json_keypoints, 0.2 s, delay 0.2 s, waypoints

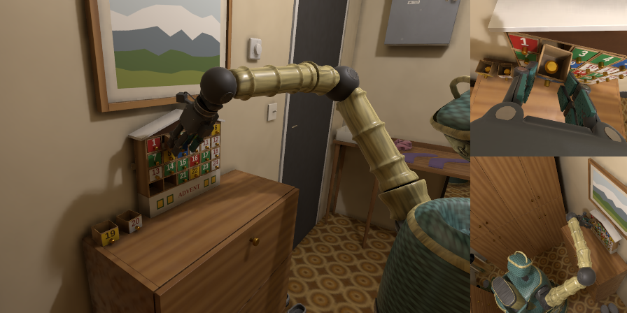R 766 -69 235, 58 -27 -77, -42 -91 0, 49. Camera 368 634 468, 30 -90 -32, -94 -33 3
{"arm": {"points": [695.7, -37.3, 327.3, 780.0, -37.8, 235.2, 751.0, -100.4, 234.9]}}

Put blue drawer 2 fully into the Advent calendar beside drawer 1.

{"arm": {"points": [700.4, -34.2, 321.0, 782.2, -40.1, 228.9, 758.3, -91.9, 228.7]}}
